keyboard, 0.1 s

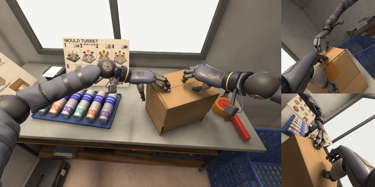R 203 360 405, -18 83 52, -75 -46 47, 34, tips 15 22 124, 21 72 125, 4 71 125, -13 71 122, -28 74 110. L 63 404 391, 48 88 -2, -87 48 -6, 96, tips 15 11 124, 22 -105 125, 5 -108 125, -13 -105 122, -28 -102 103. Base. Head 4 46. Camera 1391, 0 72 70, 100 0 0

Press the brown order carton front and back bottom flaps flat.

R> r8 w1 k1 e5 l1 z47 thumb -1 -2 -1 middle 0 1 0 L> x10 index 0 1 0 middle -1 1 0
